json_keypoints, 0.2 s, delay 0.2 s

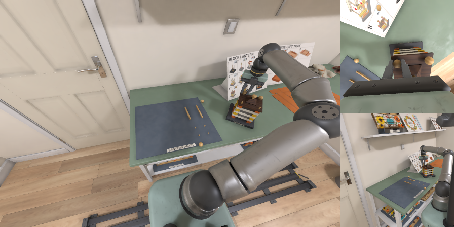R 445 -430 157, 0 -1 -100, -66 -75 1, 22. Base. Camera 9 133 588, 64 -15 -75, -22 -98 0
{"arm": {"points": [445.0, -429.0, 276.6, 458.6, -414.4, 156.5, 431.2, -445.6, 156.7]}, "base": [0.0, 0.0, 0.000]}

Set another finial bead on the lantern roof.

{"arm": {"points": [445.0, -429.1, 273.8, 451.6, -422.4, 153.7, 438.3, -437.5, 153.8]}, "base": [0.0, 0.1, 0.000]}
